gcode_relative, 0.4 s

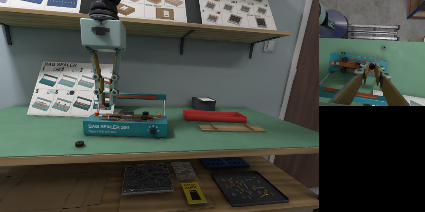R 650 -432 139, 1 1 -100, 100 -10 0, 22. Base. Camera 540 101 237, -14 -96 -23, -99 13 4

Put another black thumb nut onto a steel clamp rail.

G91 G1 X-6.8 Y-41.1 Z-7.8 A-0.1 B0.2 C31.0 S16.7
